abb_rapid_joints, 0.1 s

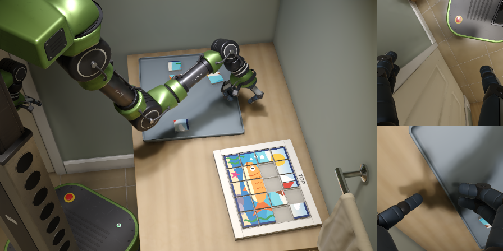R joints 20 18 86 -34 -81 -124, 556 -462 864, -1 0 -100, -20 98 0, 51, tips 0 -34 131, 12 33 132, -12 33 133. L joints 3 -44 124 0 -108 0, 157 226 763, 21 1 -98, -98 -5 -21, 126, tips 0 75 145, 12 -74 147, -12 -74 147. Torso joints 649. Base. Camera -559 -908 2253, 53 31 -79, 51 -86 0
T_ROB_R: MoveAbsJ [20.3,17.8,85.6,-33.7,-81.2,-123.6], vmax, fine, tool0;
T_ROB_R: g_MoveTo 50.7;
T_ROB_R: Set_thumb [0.0,-34.4,131.4];
T_ROB_R: Set_index [11.5,33.4,132.5];
T_ROB_R: Set_middle [-11.5,33.4,132.5];
T_ROB_L: MoveAbsJ [3.5,-43.7,123.6,-0.3,-107.8,-0.5], vmax, fine, tool0;
T_ROB_L: g_MoveTo 126.1;
T_ROB_L: Set_thumb [0.0,75.2,145.4];
T_ROB_L: Set_index [11.5,-74.1,146.5];
T_ROB_L: Set_middle [-11.5,-74.1,146.5];
Set_torso [649.1];
Set_base [0.0,0.0,0.0];

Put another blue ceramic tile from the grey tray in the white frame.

T_ROB_R: MoveAbsJ [11.5,18.8,83.6,-28.0,-74.1,-133.8], vmax, fine, tool0;
T_ROB_R: g_MoveTo 50.6;
T_ROB_R: Set_thumb [0.0,-34.1,131.1];
T_ROB_R: Set_index [11.5,33.1,132.6];
T_ROB_R: Set_middle [-11.5,33.1,132.6];
